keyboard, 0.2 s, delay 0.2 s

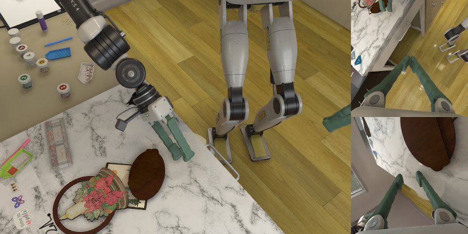R 15 768 471, 51 69 -50, -50 72 49, 39. L 381 678 501, -61 79 3, 47 33 82, 0. Camera 801, 0 79 61, 100 0 0

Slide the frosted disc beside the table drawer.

R> a7 r1 w19 z3
